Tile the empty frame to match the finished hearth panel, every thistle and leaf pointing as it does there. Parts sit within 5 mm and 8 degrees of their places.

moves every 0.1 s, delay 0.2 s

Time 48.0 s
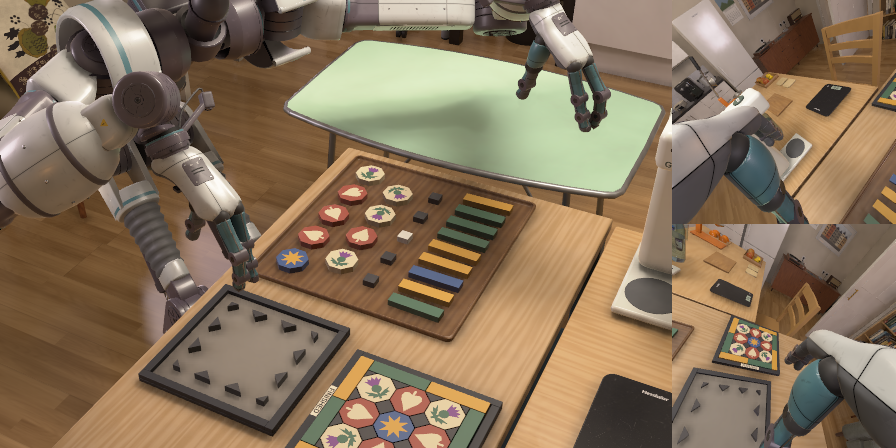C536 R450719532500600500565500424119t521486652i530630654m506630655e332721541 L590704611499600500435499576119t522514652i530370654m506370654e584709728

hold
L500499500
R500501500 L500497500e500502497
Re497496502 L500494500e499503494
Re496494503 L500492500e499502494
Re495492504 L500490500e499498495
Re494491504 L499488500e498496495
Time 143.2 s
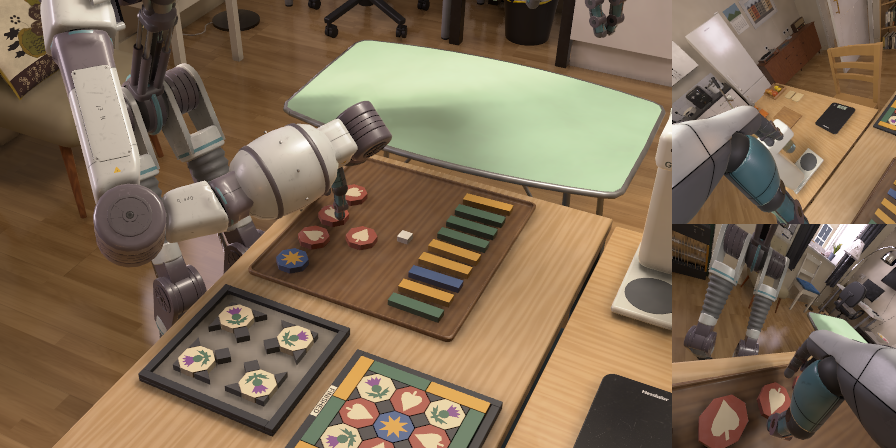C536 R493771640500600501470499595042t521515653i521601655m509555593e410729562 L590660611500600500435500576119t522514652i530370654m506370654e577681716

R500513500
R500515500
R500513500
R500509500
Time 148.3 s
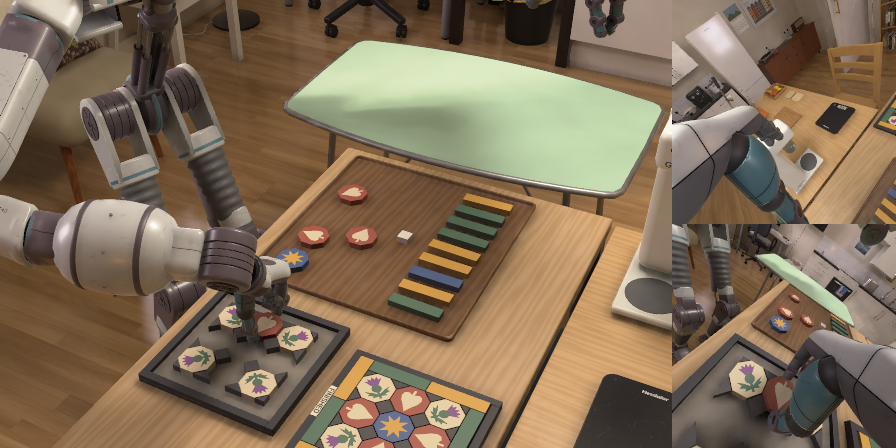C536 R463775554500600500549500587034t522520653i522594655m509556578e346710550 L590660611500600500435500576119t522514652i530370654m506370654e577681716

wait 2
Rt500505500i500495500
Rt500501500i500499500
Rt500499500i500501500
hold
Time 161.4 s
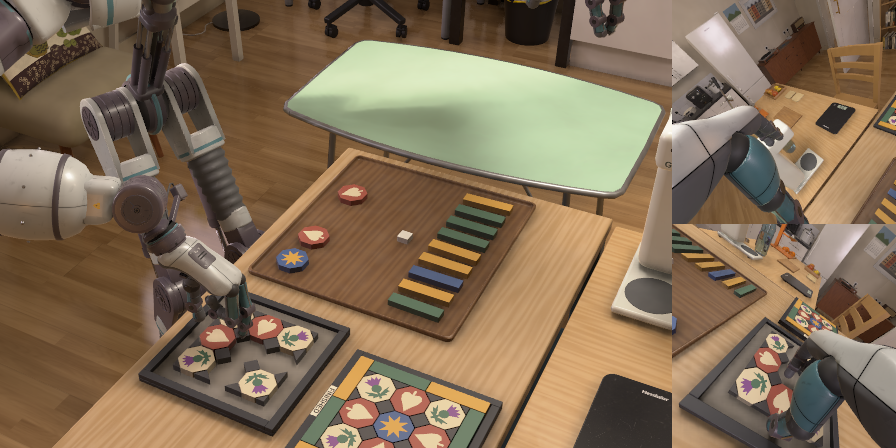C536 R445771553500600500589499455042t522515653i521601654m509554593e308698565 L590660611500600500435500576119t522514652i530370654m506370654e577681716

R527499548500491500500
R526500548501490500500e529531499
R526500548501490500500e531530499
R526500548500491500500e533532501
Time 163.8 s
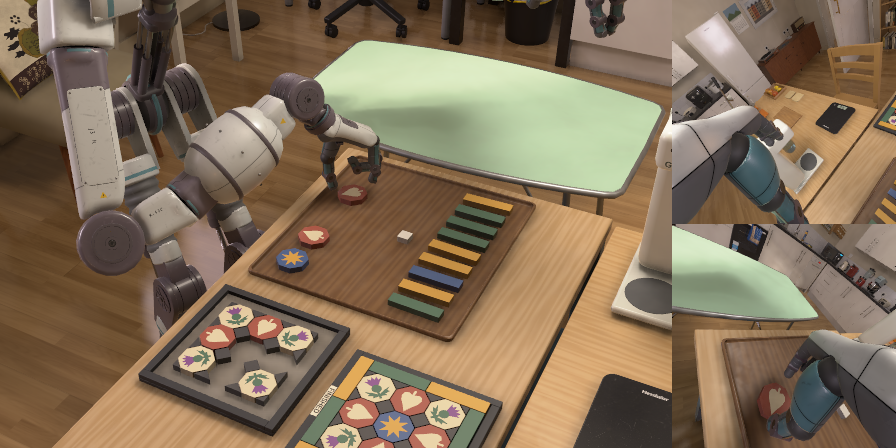C536 R503771658501600500597499525042t521515653i521601654m509554593e393756585 L590660611500600500435499576119t522514652i530370654m506370654e577681716

R500506499500501500500
R500511499e495500500
R499514499e494501500
R500513499e494501501
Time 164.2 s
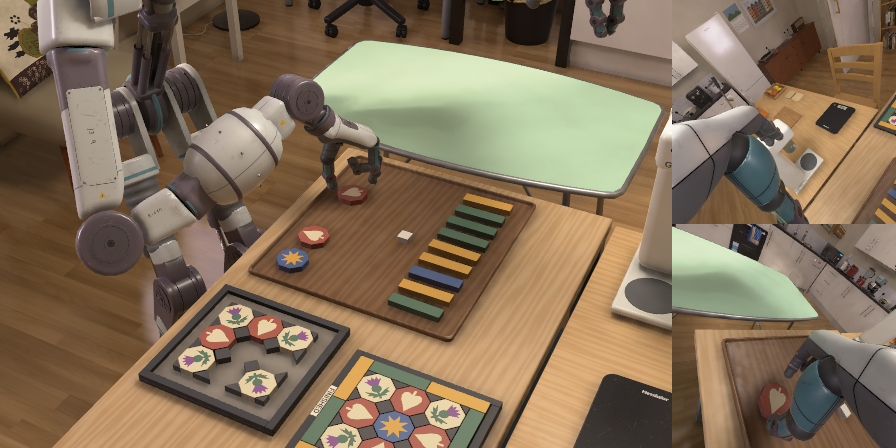C536 R503772659501600500597499525042t521515653i521601654m509554593e392756585 L590660611500600500435499576119t522514652i530370654m506370654e577681716

R500509500e495502501
Re498500500
hold
R500500500
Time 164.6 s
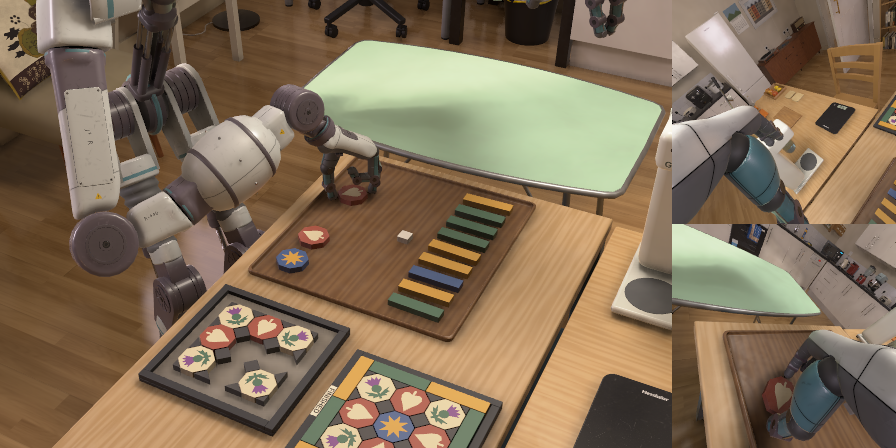C536 R503778658501600500597499524042t521515653i521601654m509554593e390756585 L590660611500600500435500576119t522514652i530370654m506370654e577681716

Rt500502500i500498500
Rt500505500i500495500
Rt500505500i500495500
Rt500505500i500495500
Rt500504500i500495500
Rt500501500i500499500
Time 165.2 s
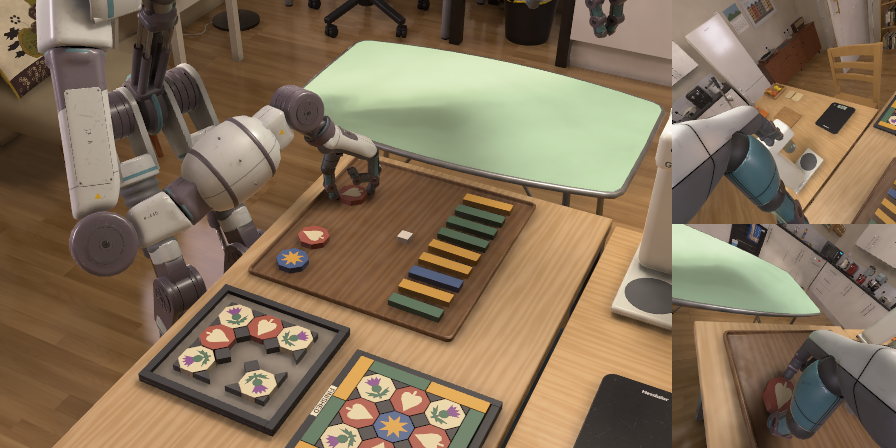C536 R503778658501600500597499524038t521518653i521597654m509554593e390756585 L590660611500600500435499576119t522514652i530370654m506370654e577681716

Rt501504500i501496500m500500498
Rt501508499i501492499m500499496
Rt501509499i501491499
R500498500t500510499i501490499m500500496
R500494500m500500496
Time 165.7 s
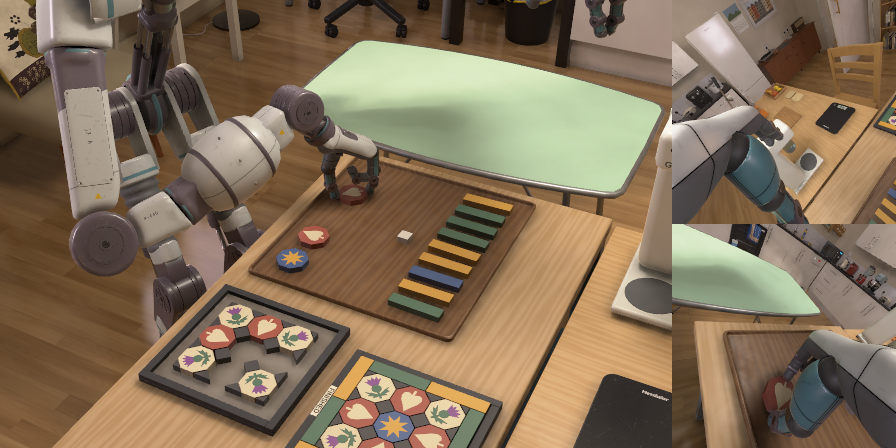C536 R503778658501600500597499524033t522520653i522594655m509554590e390756585 L590660611500600500435499576119t522514652i530370654m506370654e577681716

R500488498500501500500m500500496
R498484493m500500496
R495482480500503500500
R491484467500506500500t501510499m500500496
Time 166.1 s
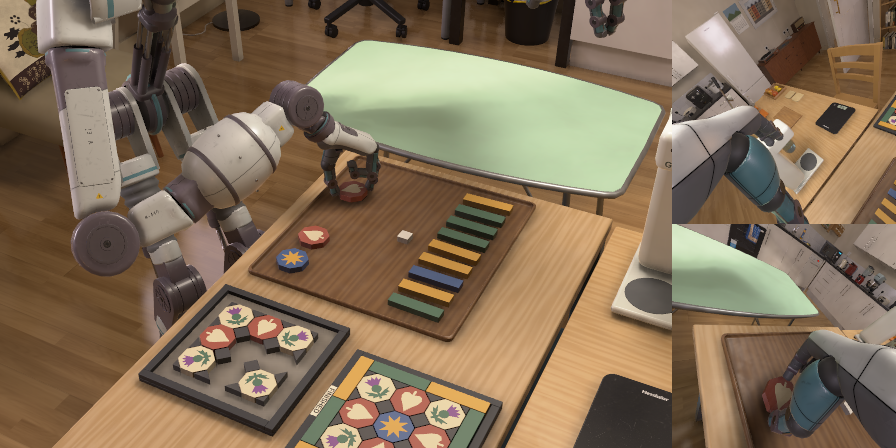C536 R503774658501600500597499523033t521520653i521594655m509554585e390756585 L590660611500600500435499576119t522514652i530370654m506370654e577681716

R489488457500508500500
R487494452500508500500e469484478
R487497449500508500500m500501498
R487500449500509501500
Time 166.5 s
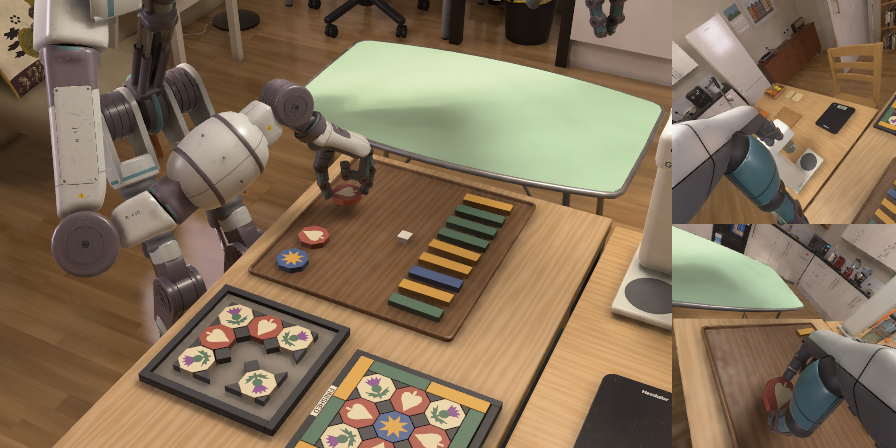C536 R499768643501600500599499515033t521520653i521594655m509554581e384752579 L590660611500600500435500576119t522514652i530370654m506370654e577681716

R486501449500509501500
R486500449500509500500
R487500449499509500500
R487500449499508500500e469480487
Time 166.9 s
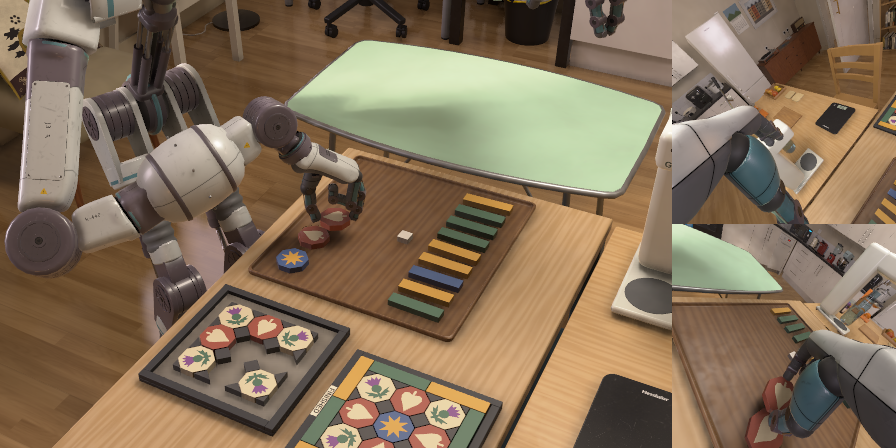C536 R493768621500600501600500502034t521520653i521594655m509555579e369745571 L590660611500600500435500576119t522514652i530370654m506370654e577681716

R487500449500508500500e470479487
R486500449500509500500e471480489
R486500450499509500500e473481492
R487499449499509500500
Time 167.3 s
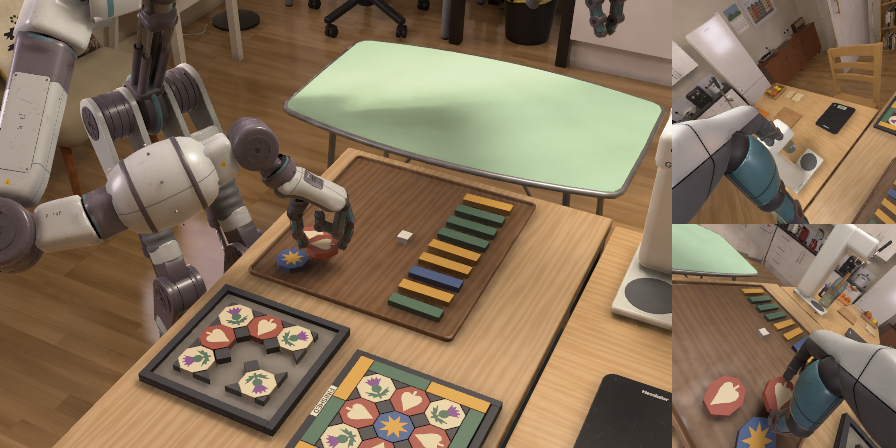C536 R487768599501600501599499489034t521520653i521594655m509555579e355737566 L590660611500600500435500576119t522514652i530370654m506370654e577681716

R487500449500509500500
R486501450500509500500
R486500449499509500500
R487500449499509500500
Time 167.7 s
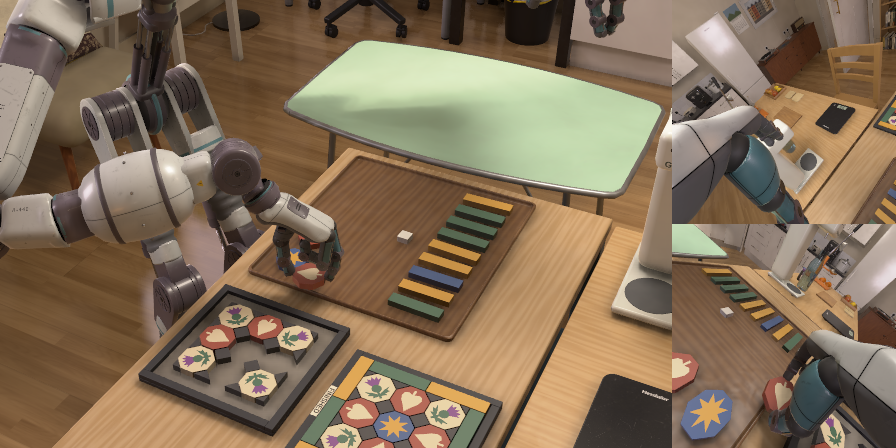C536 R482768580501600501598500478034t521520653i521594655m509555579e344729563 L590660611500600500435500576119t522514652i530370654m506370654e577681716

R487500450500508500500
R486500450500508500500e486483495
R486500449499509500500e487484495
R487501451499509500500
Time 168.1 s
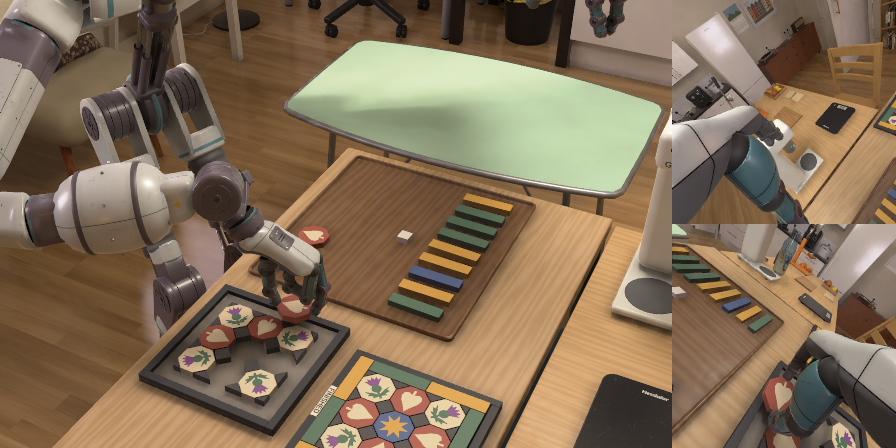C536 R476768558501600501594500466034t521520653i521594655m509555579e336722561 L590660611500600500435500576119t522514652i530370654m506370654e577681716

R489503458499507500500
R492505468499505500500
R495506482500503500500
R498505494
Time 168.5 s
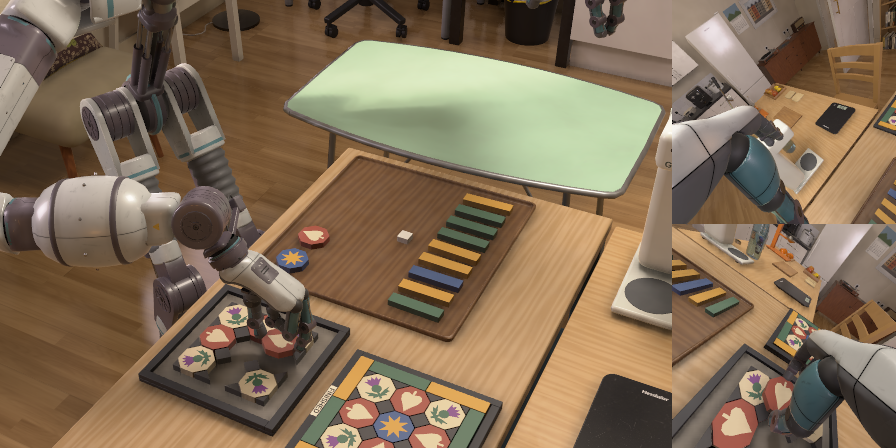C536 R471769538501600500589500455034t521520653i521594655m509555579e332717560 L590660611500600500435500576119t522514652i530370654m506370654e577681716

R500503500
R500501501499500500500
hold
R500500500
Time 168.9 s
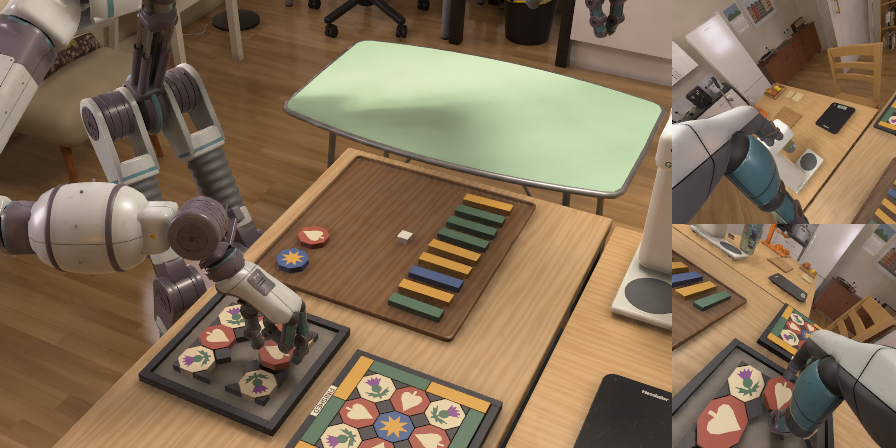C536 R470771533501600500588500452034t521520653i521594655m509555579e332717560 L590660611500600500435499576119t522514652i530370654m506370654e577681716

hold
R499501500
R499502500500501500500
R499503500
R499505500
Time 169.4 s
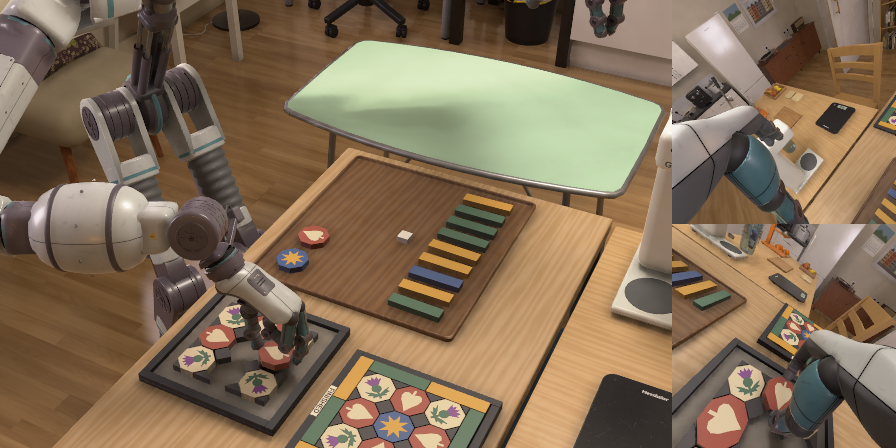C536 R469771533501600500588499452034t521520653i521594655m509555579e331717560 L590660611500600500435499576119t522514652i530370654m506370654e577681716

R500507500
R500508500
R500508500
R500506500
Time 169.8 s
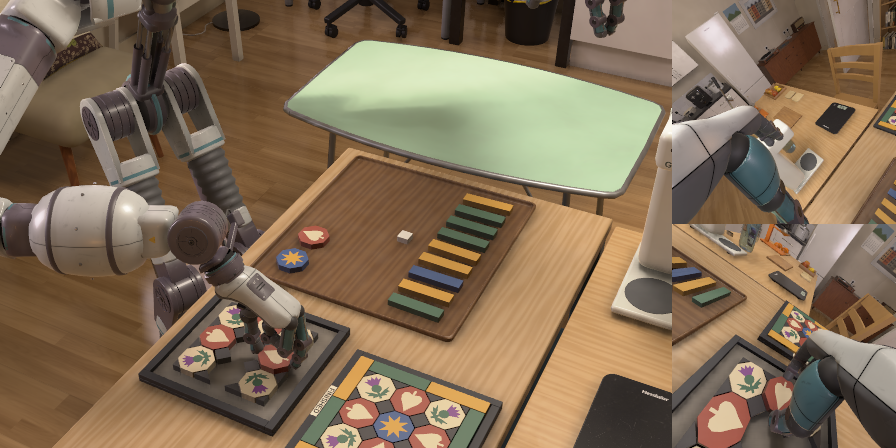C536 R469774533501600500587499452034t521520653i521594655m509555579e331718561 L590660611500600500435499576119t522514652i530370654m506370654e577681716

R500503500
R500501500
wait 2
R501500501
hold
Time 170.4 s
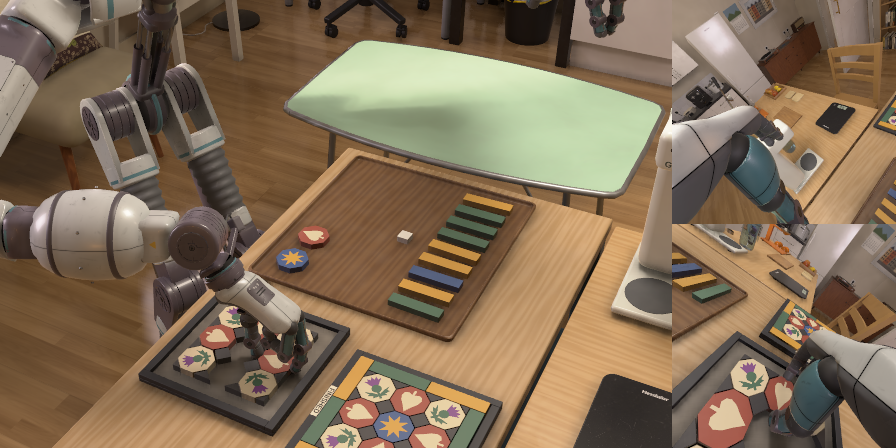C536 R469776533501600500587499452034t521520653i521594655m509555579e331719561 L590660611500600500435500576119t522514652i530370654m506370654e577681716

R500500501500499500500
R500500500
hold
hold
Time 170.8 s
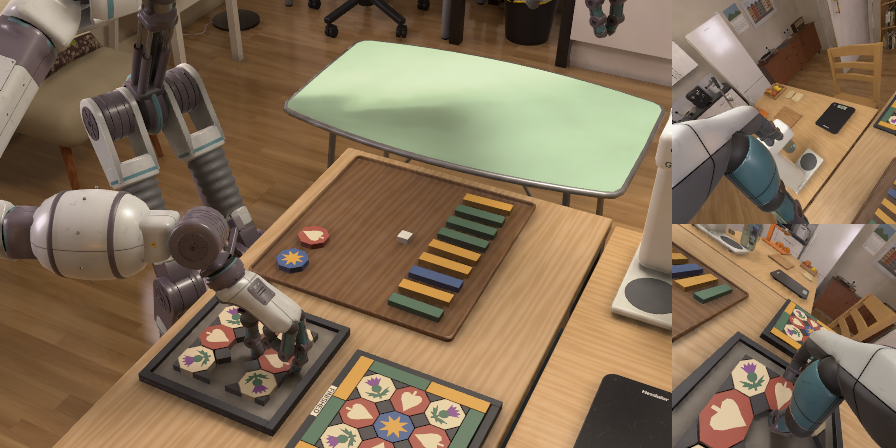C536 R469776534501600500588499452034t521520653i521594655m509555579e331719561 L590660611500600500435499576119t522514652i530370654m506370654e577681716

Rt501508499i501493499m500501499
Rt500503500i500498500m500501500
Rt500499500i500501500m500499500
Rm500499501
Rt500499500
Rt500499500i500501500
Rt500497500i500503500
Rt500495500i500506500m500500504
Rt500497500i500504500m500500507
Rt500499500m500499509
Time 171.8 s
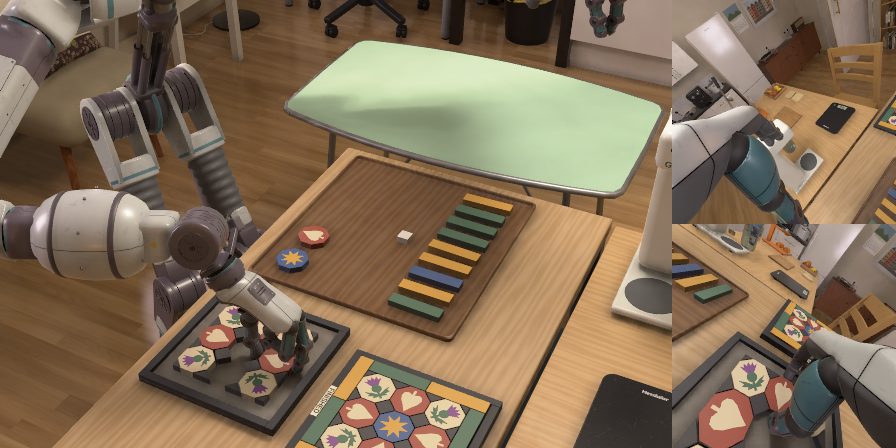C536 R469776534501600500588499452038t521518653i521597655m509555580e331719561 L590660611500600500435499576119t522514652i530370654m506370654e577681716

Rm500500507
Rm500500506
hold
hold
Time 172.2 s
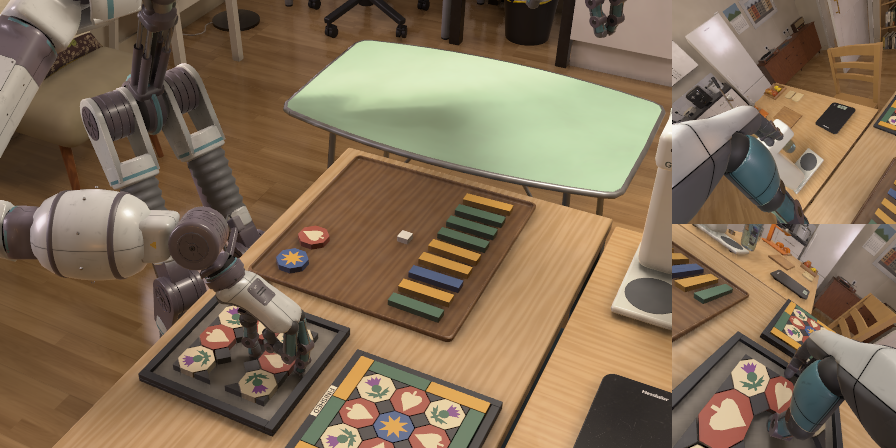C536 R469776534501600500588499452042t521515653i521601655m509554589e331719561 L590660611500600500435499576119t522514652i530370654m506370654e577681716

R500498500
R500494501
R501489504
R502486510
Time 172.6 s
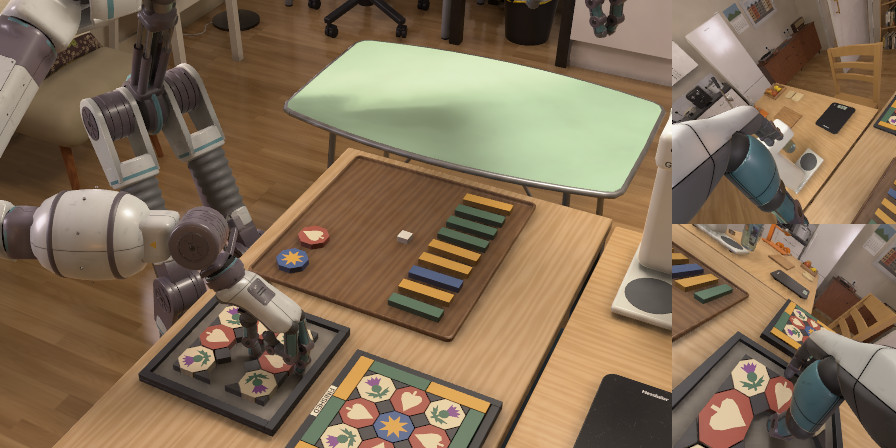C536 R469776534501600500588499452042t521515653i521601655m509554592e331719561 L590660611500600500435499576119t522514652i530370654m506370654e577681716

R504487526
R506491542500501500500
R508496551
R509498553e510515506
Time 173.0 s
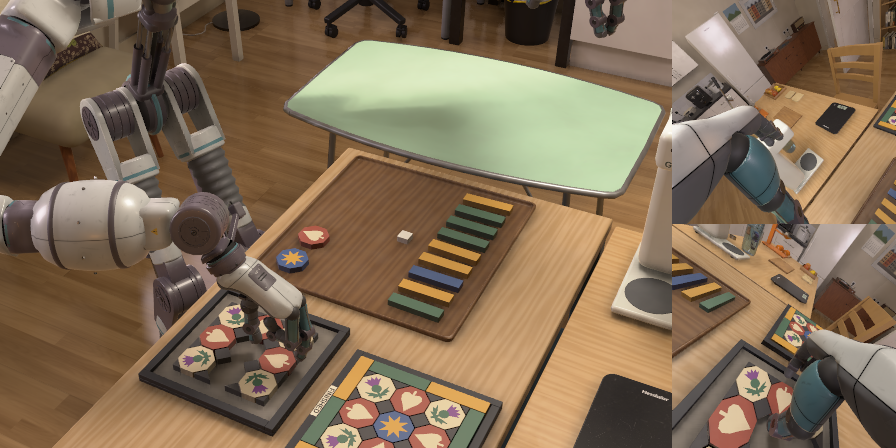C536 R470771539501600500588499452042t521515653i521601655m509554592e331718561 L590660611500600500435499576119t522514652i530370654m506370654e577681716

R508500553e512517506
R509500553501501500500e515520508
R508500553
R509499552
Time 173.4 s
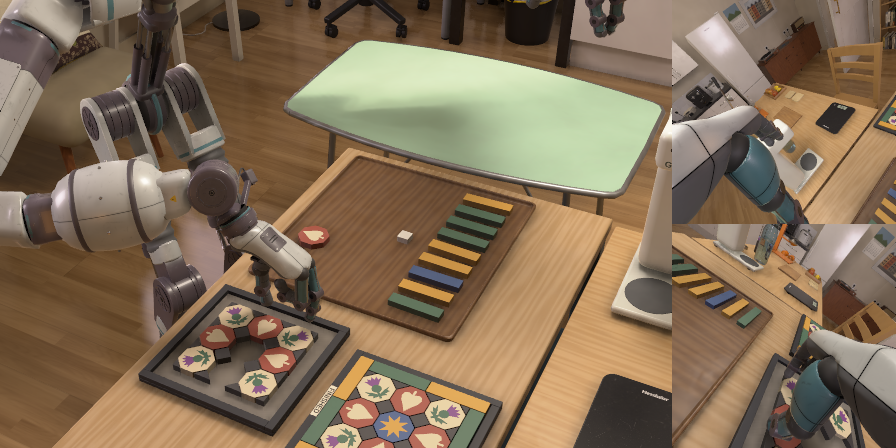C536 R474769561501600499587499452042t521515653i521601655m509554592e335725564 L590660611500600500435500576119t522514652i530370654m506370654e577681716

R508501553500500501500
R508500553
R508500553
R509500553500500500500e528527517
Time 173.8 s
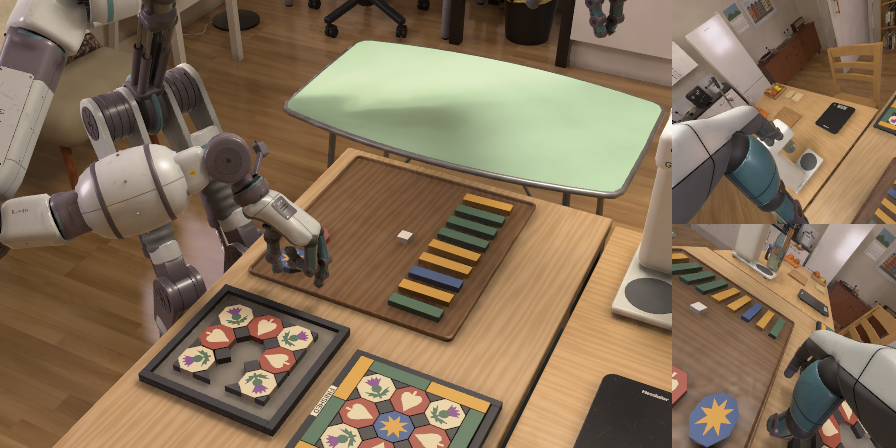C536 R477769584501600500587499450042t521515653i521601655m509554592e343736569 L590660611500600500435499576119t522514652i530370654m506370654e577681716

R509500552500501500500e530526519
R508501550e530526521
R507502545e526522521
R505504536
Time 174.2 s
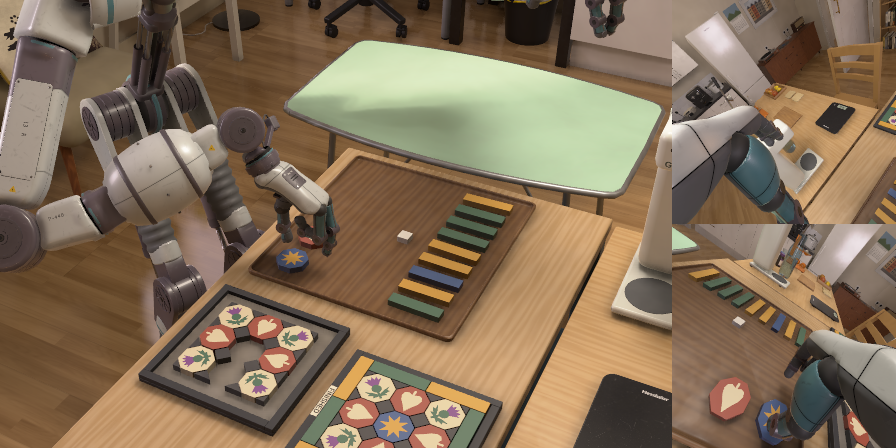C536 R480769603501600500587499450042t521515653i521601655m509554592e354747577 L590660611500600500435499576119t522514652i530370654m506370654e577681716

R503505520
R501506508
hold
hold
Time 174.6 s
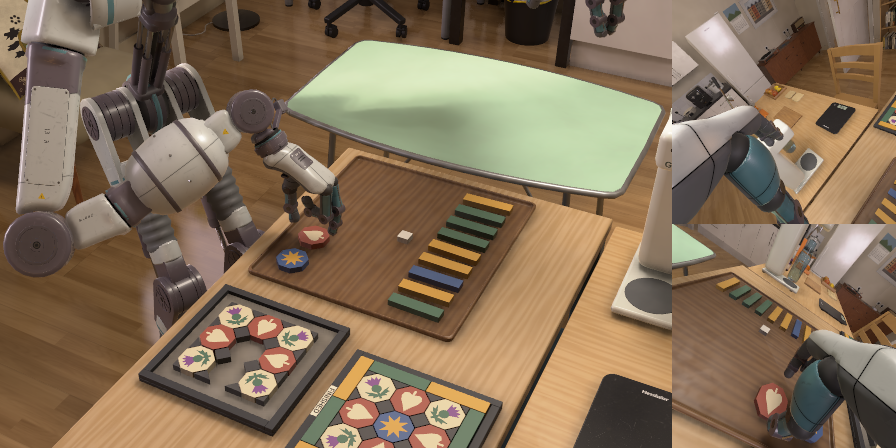C536 R483771621501600500586499449042t521515653i521601655m509554592e362755584 L591660611500600500435499576119t522514652i530370654m506370654e577681716

hold
hold
R500507500500501500500
R500513500
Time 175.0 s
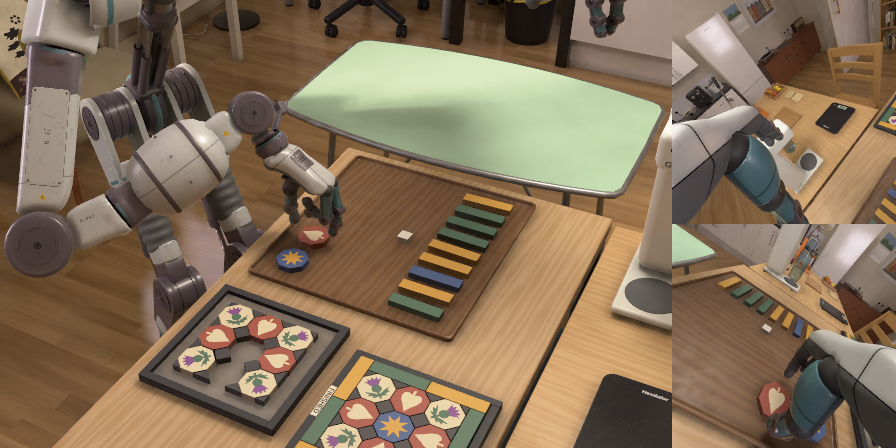C536 R483772622501600500586499449042t521515653i521601655m509554592e362755585 L590660611500600500435499576119t522514652i530370654m506370654e577681716

R500515501
R500513501
R499508500
hold
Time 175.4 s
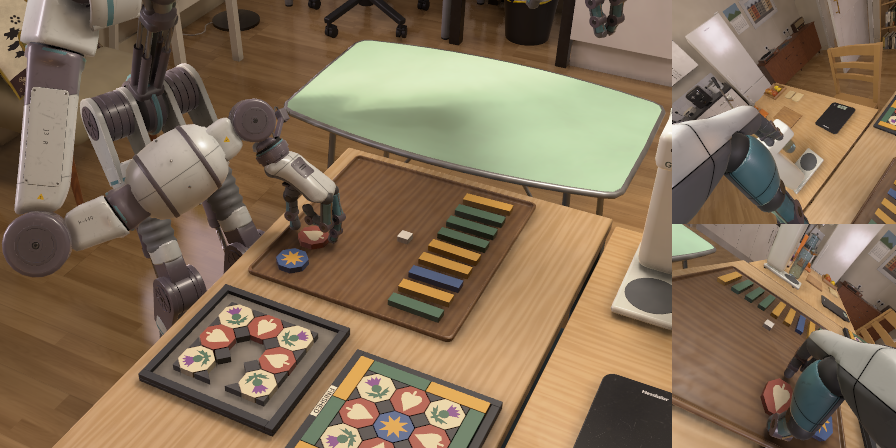C536 R483777622501600500586499449042t521515653i521601655m509554592e361756586 L590660611500600500435499576119t522514652i530370654m506370654e577681716

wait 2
Rt500502500i500498500
Rt500505500i500495500
hold
Rt500504500i500495500
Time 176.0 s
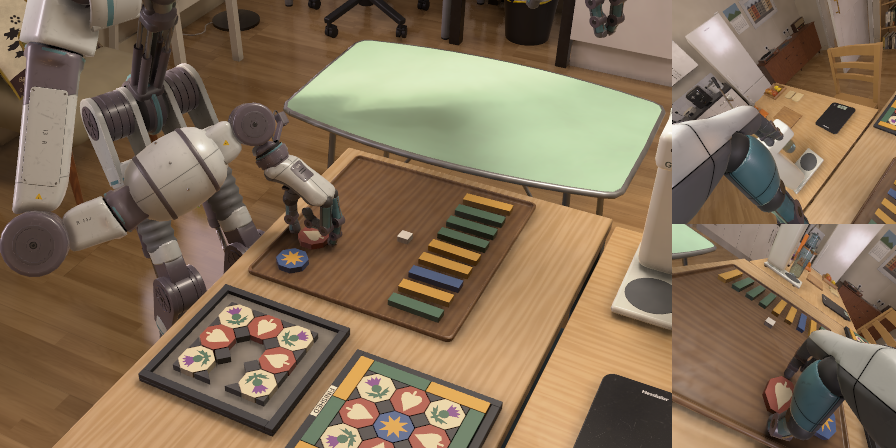C536 R483778622501600500586499449041t521516653i521600655m509554592e359756587 L590660611500600500435499576119t522514652i530370654m506370654e577681716

Rt500504500i500495500
Rt500501500i500498500
Rt501504499i501496499m500500499
Rt501508499i501492499m500500496
Rt501509499i501491499
R500498500t500510499i501490499m500500496
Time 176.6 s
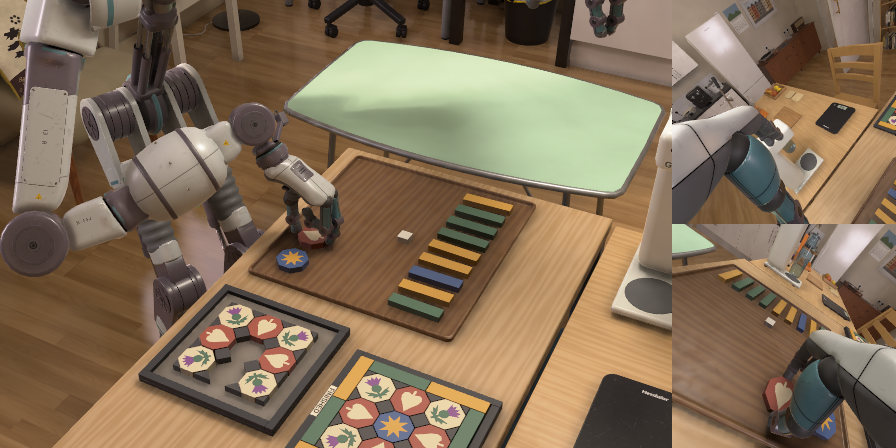C536 R483778622501600500586499449035t521519653i521595655m509554592e359756587 L590660611500600500435499576119t522514652i530370654m506370654e577681716

R500494500m500500496
R500488497500502500500m500500496
R498483493500504500500m500500496e506497494
R493482481500509500500
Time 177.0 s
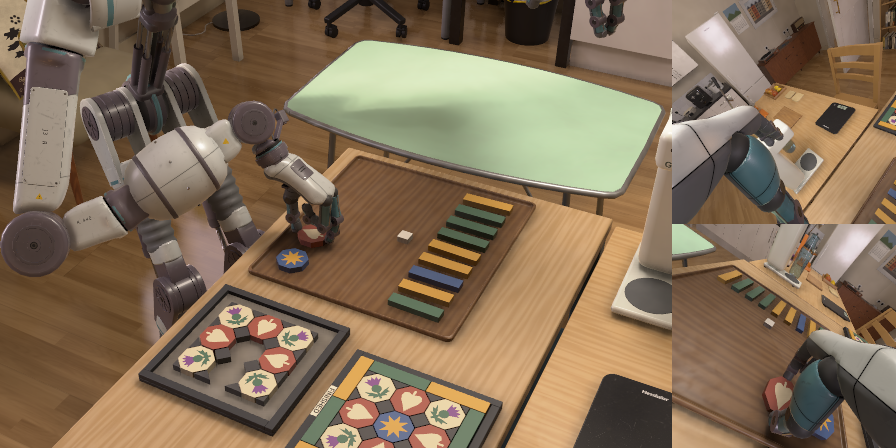C536 R483776621501600500586499448034t521520653i521594654m509554586e360756587 L590660611500600500435499576119t522514652i530370654m506370654e577681716

R489484469500514501500m500500496
R486489462501518501500
R485494459500519500500e487495497
R485498458499519500500m500501498e486494496
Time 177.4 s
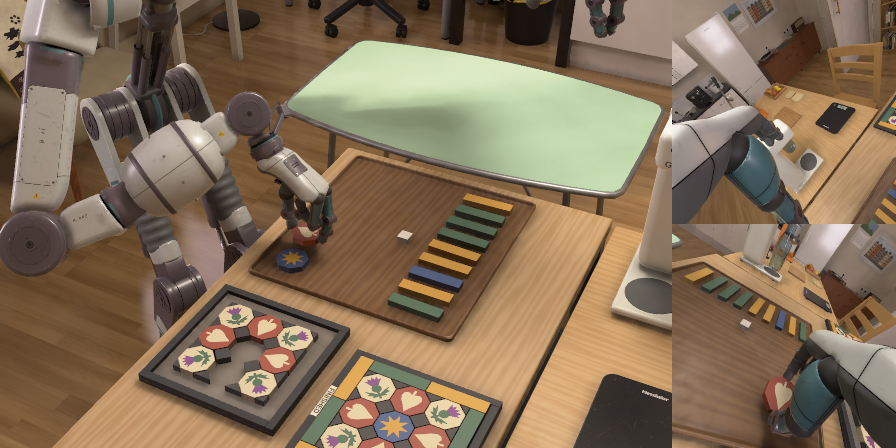C536 R480770614501600500579500438034t521520653i521594654m509554582e360755585 L591660611500600500435499576119t522514652i530370654m506370654e577681716

R485499458499519500500e488495497
R485499458499519501500e490497499
R485500458499520501500e491498500
R485500459499520500500e493497499
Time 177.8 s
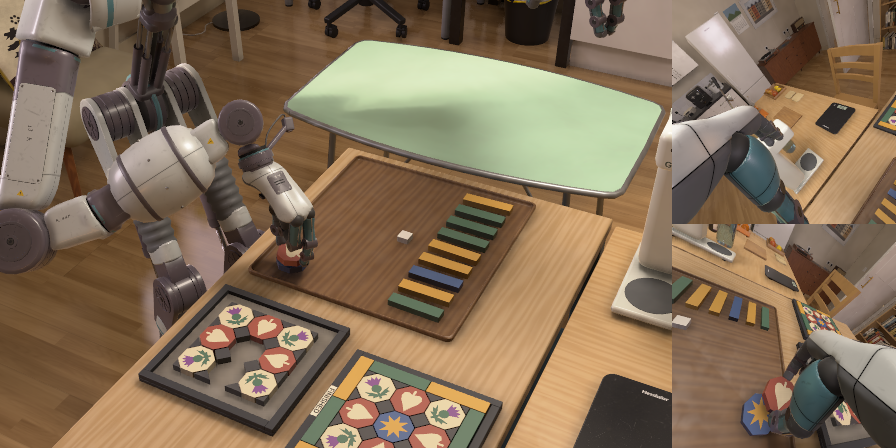C536 R473768594501600501555500417034t521520653i521594654m509555579e354752583 L590660611500600500435500576119t522514652i530370654m506370654e577681716

R485500459499519500500
R485500458500519501500
R485500458500519501500
R485501459499520501500e499498498
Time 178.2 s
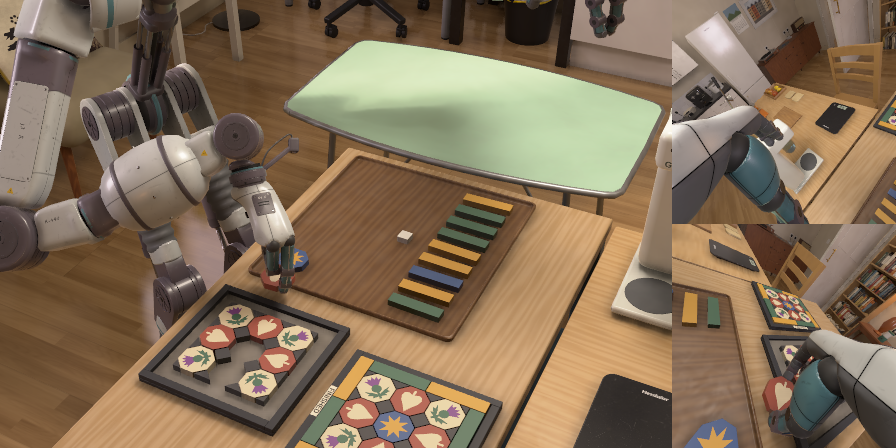C536 R467768579501600500533500406034t521520653i521594654m509555579e350751583 L590660611500600500435499576119t522514652i530370654m506370654e577681716

R485501459499520500500e500498497
R485500458499519500500
R485500460499519501500
R487499464499517501500
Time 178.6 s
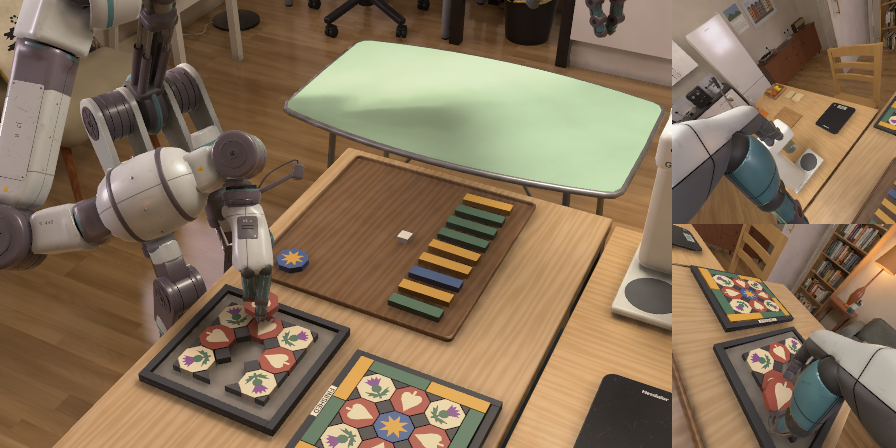C536 R460768559502600501501501400034t521520653i521594654m509555579e349750583 L590660611500600500435500576119t522514652i530370654m506370654e577681716

R489500470499514501500e504497495
R491501472499513500500e496475471
R489501467499515500500e489451450
R485501461500517501500e490447451
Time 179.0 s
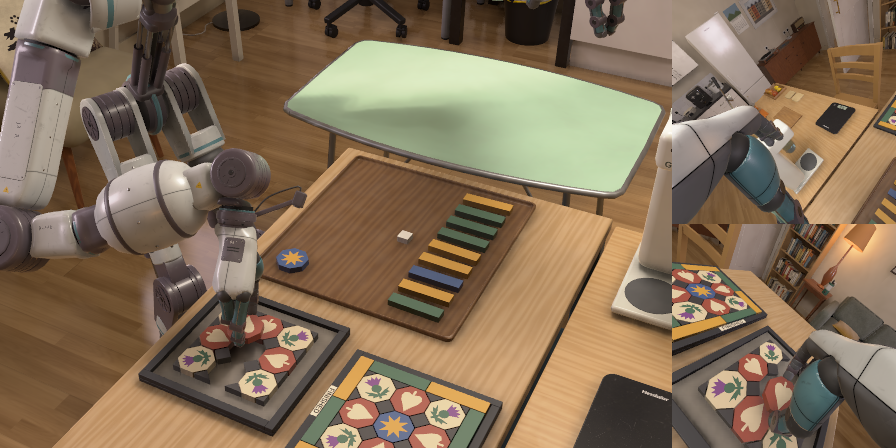C536 R455768544501600500478501403034t521520653i521594654m509555579e351750582 L590660611500600500435500576119t522514652i530370654m506370654e577681716

R486503464501516500500e495463469
R489505473500513500500e498480484
R494505485500507500500e499489491
R498505495e499492494
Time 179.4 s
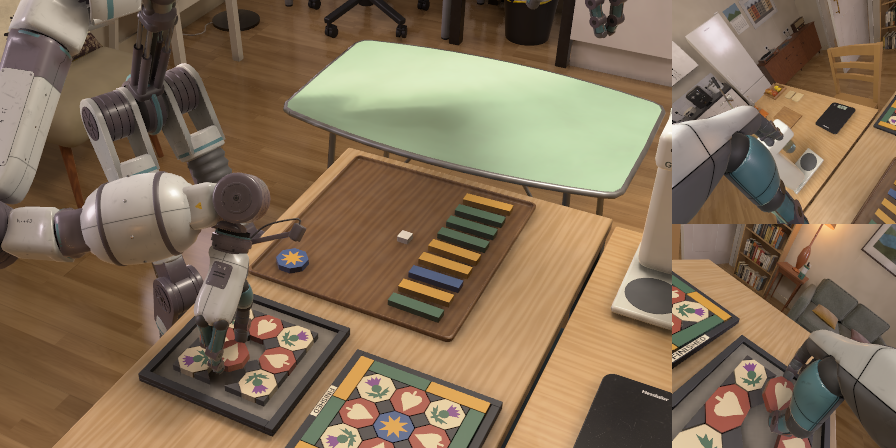C536 R449770529501600500456501410034t521520653i521594654m509555579e347732564 L590660611500600500435499576119t522514652i530370654m506370654e577681716

Re499496497
hold
R500500500500500500500
hold
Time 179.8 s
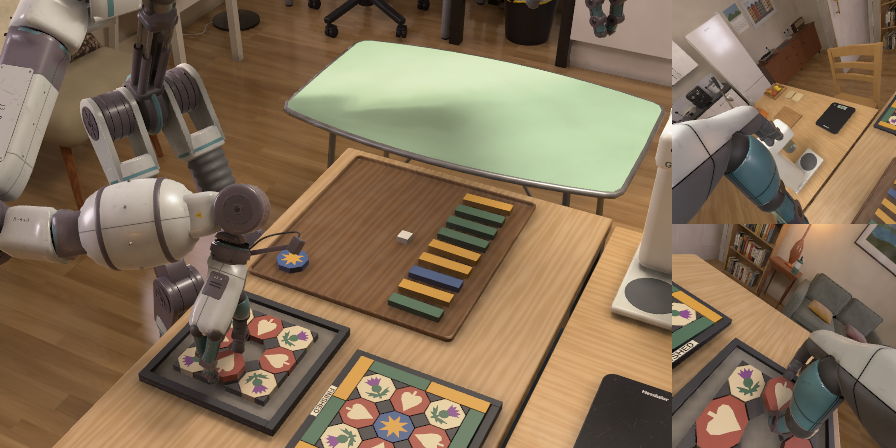C536 R448771527501600500452500412034t521520653i521594654m509555579e347729562 L590660611500600500435500576119t522514652i530370654m506370654e577681716

hold
R500501501500501500500
R500502502
R500503501
R500504500
R500506500
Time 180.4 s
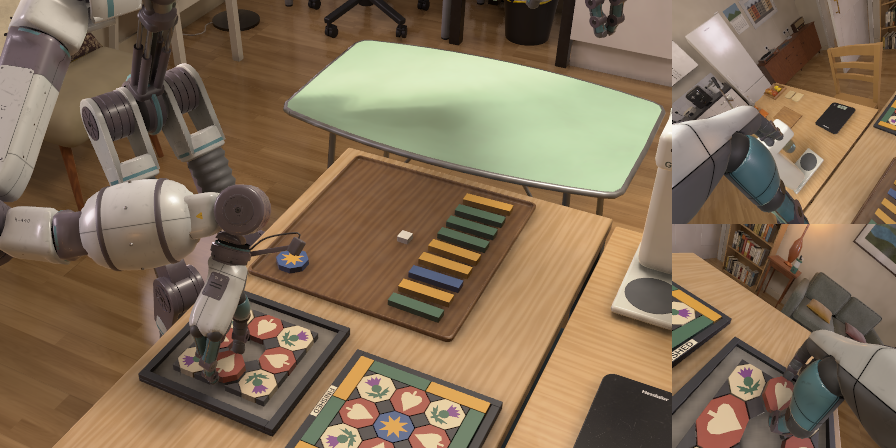C536 R448772527501600500451500413034t521520653i521594654m509555579e347729562 L590660611500600500435499576119t522514652i530370654m506370654e577681716

R500508500
R500508500
R500507500
hold
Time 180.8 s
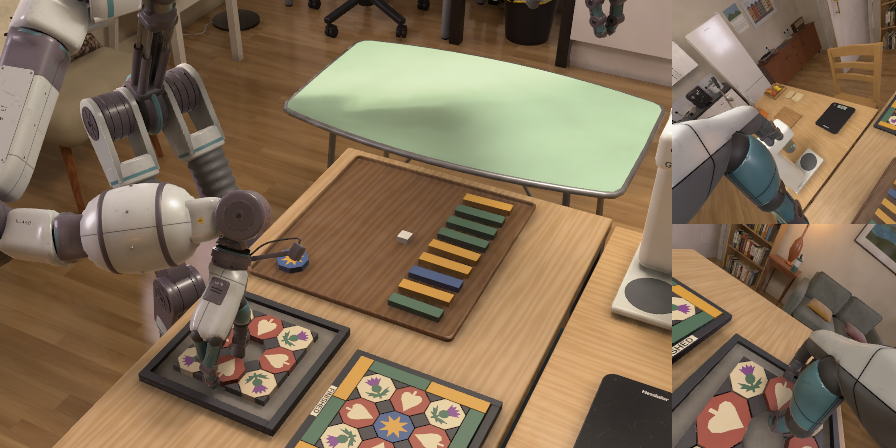C536 R448775527501600500451500413034t521520653i521594654m509555579e347730563 L590660611500600500435499576119t522514652i530370654m506370654e577681716

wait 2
Rt501508499i501493499
Rt500503500i500498500
Rt500499500i500501500
hold
Rt500499500
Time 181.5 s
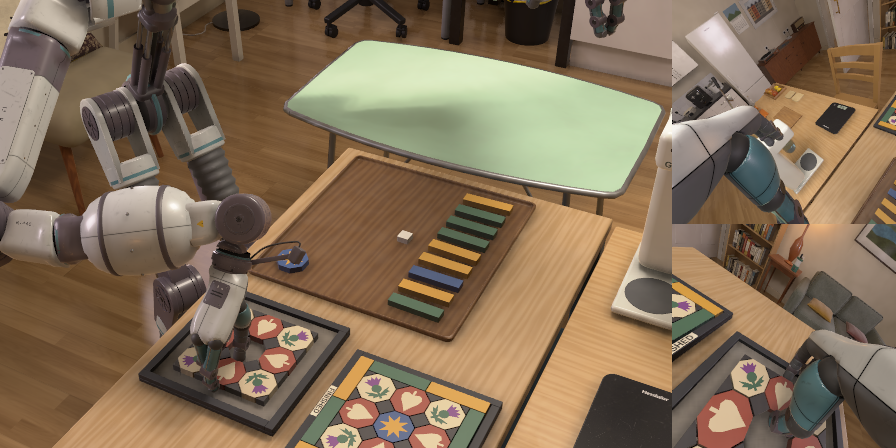C536 R448776527501600500451500413035t521520653i521594654m509555579e347731563 L590660611500600500435499576119t522514652i530370654m506370654e577681716

Rt500499500i500501500
Rt500497500i500503500
Rt500495500i500505500
Rt500497500m500499503
Rt500499500m500500507
Rt500501500m500500507
Rm500500508
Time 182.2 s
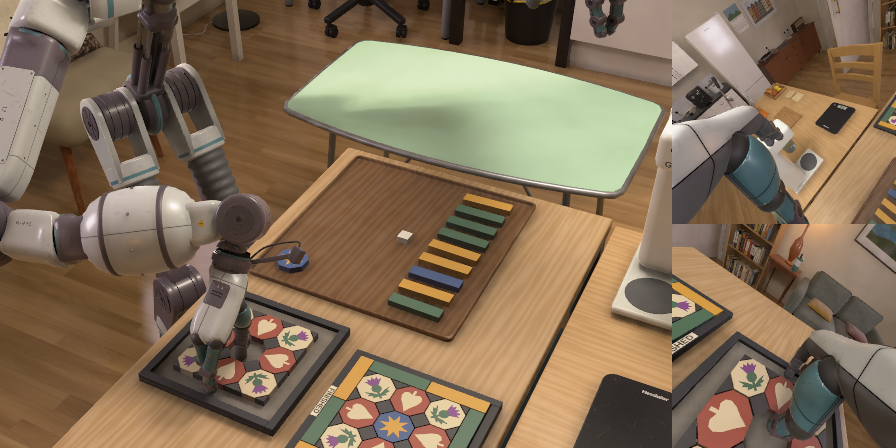C536 R448776527501600500451500413043t521514653i521600655m509555580e347731563 L590660611500600500435499576119t522514652i530370654m506370654e577681716

Rm500500507
R500496500
R500493500
R500490500m499500501
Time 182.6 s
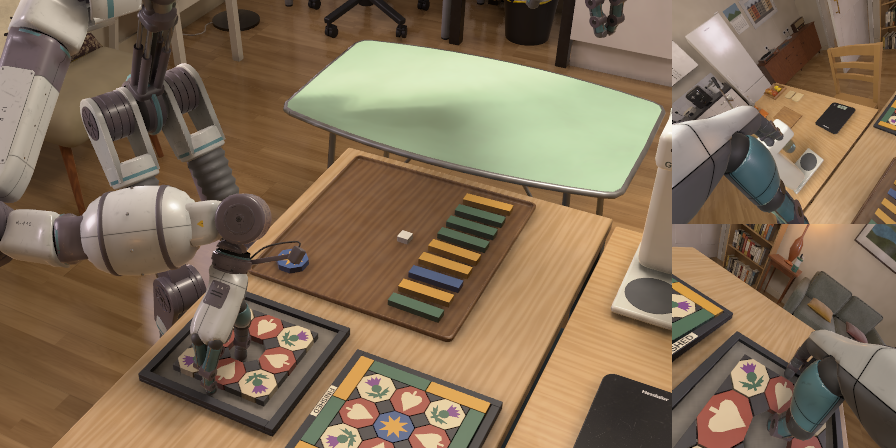C536 R448776527501600500451500413042t521515653i521600655m509554590e347731563 L590660611500600500435499576119t522514652i530370654m506370654e577681716

R500490500
R500493500m500500501
hold
hold
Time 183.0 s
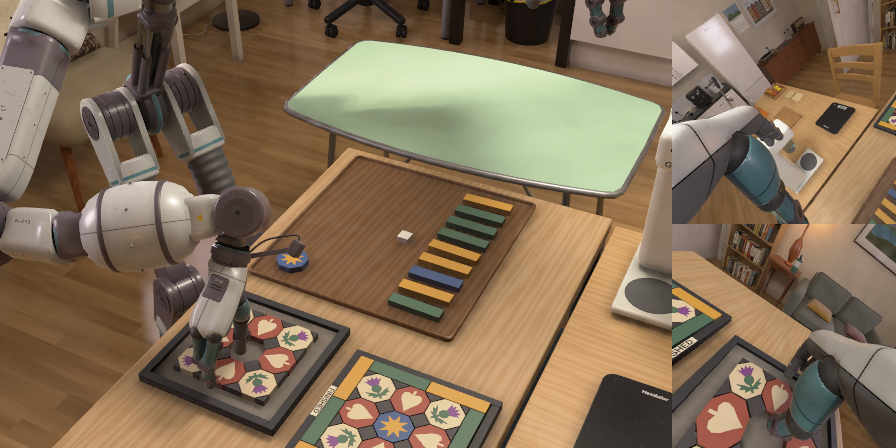C536 R448773527501600500451500413042t521515653i521600655m508555592e347730562 L590660611500600500435499576119t522514652i530370654m506370654e577681716

R500497499t500499500i500502500
R502494501t500495500i500505500
R507492506500497500500t500492500i500508500e505495495
R515493513500494500500t500489500i500510500e509495493
